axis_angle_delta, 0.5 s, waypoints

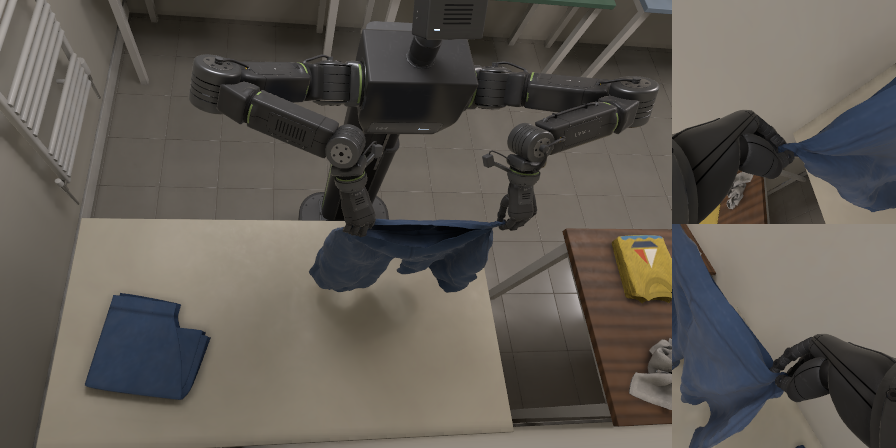R 429 -166 534, 1 0 -100, 93 36 0, 0, tips 13 42 101, 25 46 105, 3 48 105, -11 42 102, -24 43 92. L 427 173 534, 0 0 -100, -99 -11 0, 0, tips 16 -41 101, 14 -53 106, 4 -42 103, -10 -42 102, -23 -44 92. Base. Camera 827 -359 1445, -40 14 -91, 7 99 12

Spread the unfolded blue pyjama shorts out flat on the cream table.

right position: -0.6 -0.2 -0.1; rotation: 0.06 0.05 1.00 1.3; thumb: 0.3 2.1 -1.4; index: -0.9 -1.5 -0.7; middle: 0.1 -0.9 -0.4; ring: 0.0 0.0 0.0; little: 0.0 0.0 0.0
left position: -0.5 0.2 0.0; rotation: -0.01 0.03 1.00 2.2; thumb: 0.1 -2.0 -1.2; index: 0.3 2.2 -0.9; middle: 0.0 0.5 -0.3; ring: 0.0 -0.1 0.0; little: 0.0 -0.1 0.0
